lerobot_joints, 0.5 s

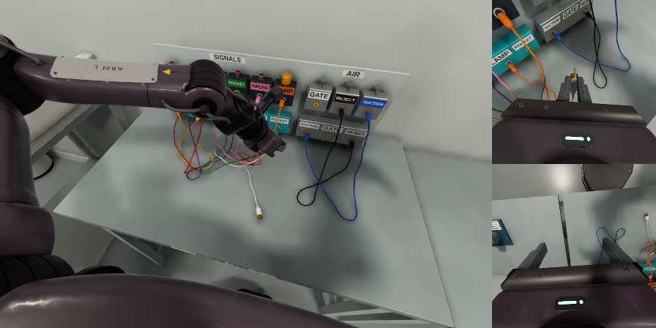R joints 12 146 6 110 -84 58 110, 344 -384 381, 0 0 -100, 0 100 0, 110. L joints 107 43 -108 116 -43 -10 -64, 526 23 169, 45 -46 -76, -72 -70 0, 12. Torso joints 738. Base. Head 14 52. Camera 128 18 582, 60 15 -79, 24 -97 0
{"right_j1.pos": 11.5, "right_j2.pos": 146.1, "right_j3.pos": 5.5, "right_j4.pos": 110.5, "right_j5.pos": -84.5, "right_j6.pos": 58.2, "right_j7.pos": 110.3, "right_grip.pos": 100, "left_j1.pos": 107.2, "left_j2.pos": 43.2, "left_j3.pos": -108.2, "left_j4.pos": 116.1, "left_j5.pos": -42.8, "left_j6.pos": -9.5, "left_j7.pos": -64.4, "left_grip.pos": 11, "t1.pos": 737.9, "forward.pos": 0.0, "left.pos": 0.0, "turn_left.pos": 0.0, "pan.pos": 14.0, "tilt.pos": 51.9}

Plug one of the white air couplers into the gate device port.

{"right_j1.pos": 11.6, "right_j2.pos": 146.1, "right_j3.pos": 5.5, "right_j4.pos": 110.5, "right_j5.pos": -84.5, "right_j6.pos": 58.2, "right_j7.pos": 110.3, "right_grip.pos": 100, "left_j1.pos": 108.3, "left_j2.pos": 27.0, "left_j3.pos": -103.8, "left_j4.pos": 105.6, "left_j5.pos": -56.4, "left_j6.pos": -18.6, "left_j7.pos": -37.6, "left_grip.pos": 0, "t1.pos": 737.9, "forward.pos": 0.0, "left.pos": 0.1, "turn_left.pos": 0.0, "pan.pos": 13.9, "tilt.pos": 51.9}
